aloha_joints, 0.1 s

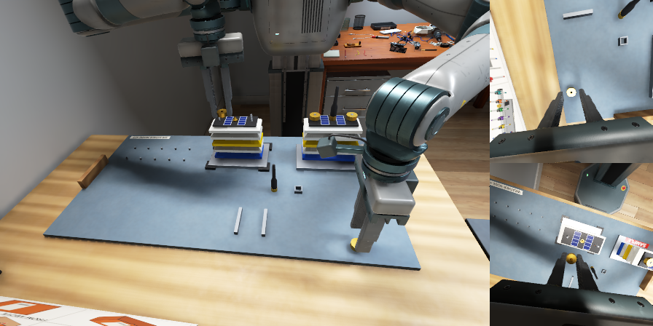R joints 93 42 -83 121 95 -96 -110, 514 -181 1050, 2 0 -100, -15 99 0, 24. L joints 84 18 -91 64 86 -85 -44, 748 121 916, 0 0 -100, -100 0 0, 40. Torso joints 734. Base. Camera 1049 -15 1344, -75 -17 -64, -15 98 -9
[1.474, 0.315, -1.588, 1.113, 1.508, -1.480, -0.766, 0.31, 1.614, 0.734, -1.445, 2.107, 1.658, -1.684, -1.914, 0.19, 0.734, 0.000, 0.000, 0.000]

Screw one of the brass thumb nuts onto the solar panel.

[1.473, 0.314, -1.589, 1.110, 1.508, -1.478, -0.767, 0.31, 1.596, 0.806, -1.423, 2.229, 1.678, -1.693, -2.238, 0.12, 0.734, 0.000, 0.000, 0.000]
